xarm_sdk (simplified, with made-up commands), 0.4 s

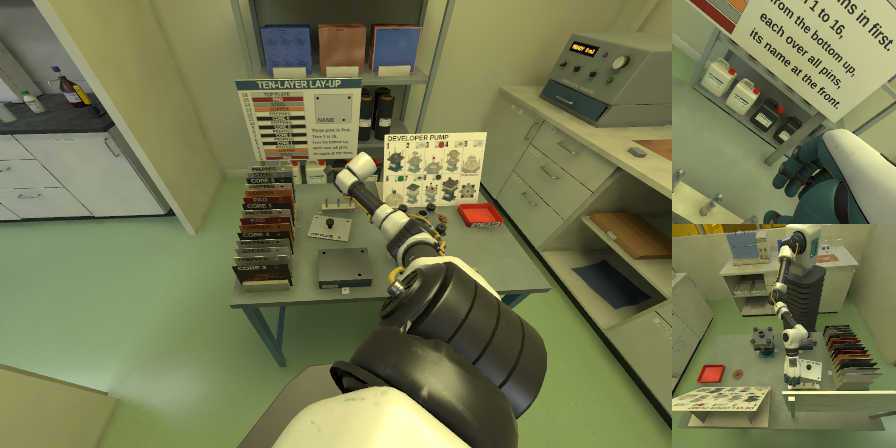R 472 -702 131, 12 -13 -98, 66 -73 18, 21, tips 15 29 125, 21 64 125, 4 65 125, -12 66 122, -28 67 110. Base. Head -52 46. Camera 41 -70 706, 43 -54 -72, -78 -62 0
arm.set_servo_cartesian([471.8, -701.7, 130.6, 169.8, -0.1, 41.9])
arm.set_gripper_position(183)
arm.move_thumb(15.1, 28.9, 124.6)
arm.move_index(20.9, 64.5, 125.0)
arm.move_middle(4.1, 64.8, 125.0)
arm.move_ring(-12.4, 65.7, 121.8)
arm.move_little(-27.7, 67.3, 109.6)
base.move(0.0, 0.0, 0.0)
head.move(-51.7, 45.8)

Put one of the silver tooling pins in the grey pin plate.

arm.set_servo_cartesian([471.5, -702.6, 88.8, 169.9, -0.1, 41.4])
arm.set_gripper_position(182)
arm.move_thumb(15.0, 28.7, 123.8)
arm.move_index(20.9, 64.7, 125.1)
arm.move_middle(4.1, 64.9, 125.1)
arm.move_little(-27.7, 67.2, 109.6)
base.move(-0.1, -0.1, 0.0)
